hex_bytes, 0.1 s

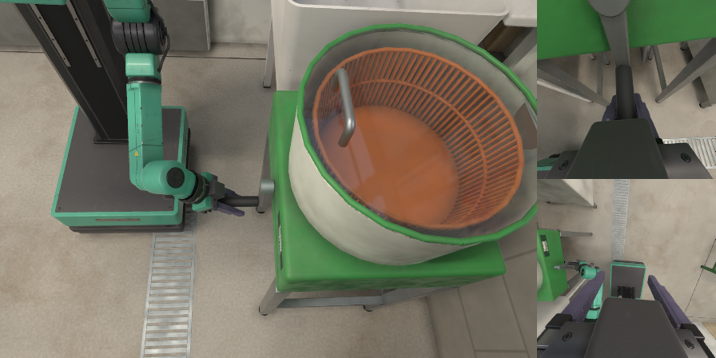R -345 312 148, 0 100 0, -100 0 -4, 80. L -5 810 313, 63 77 6, 5 4 -100, 26. Camera 1338, 7 90 43, 100 -8 0

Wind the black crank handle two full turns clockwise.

8087FE8038008007FF0007FB80A7FF8018007FFC20
